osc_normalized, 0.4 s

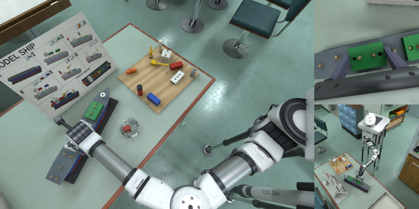R 913 247 948, 49 2 -87, 3 -100 0, 84. Base. Camera 556 268 1625, 13 -40 -91, -92 -38 3

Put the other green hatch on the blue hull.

[0.007, 0.004, -0.052, 0.005, 0.008, -0.014, -0.34, 0.000, 0.000, 0.000]
